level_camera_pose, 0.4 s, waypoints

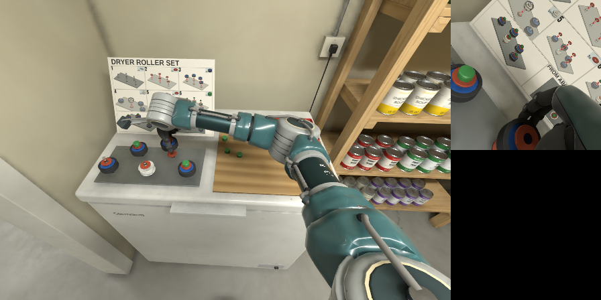R -201 468 492, -1 100 0, -31 0 95, 52, tips 15 9 124, 24 76 126, 6 77 125, -10 42 56, -22 42 51. Base. Head -26 46. Camera 553, 0 72 69, 100 0 0
R450617373499600500469500595052t500500500i500500500m500500500r500500500l500500500 B500500500 E500500

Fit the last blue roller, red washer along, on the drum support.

R450623373500600500469500595037t501519498i499490498m500491498r500500501
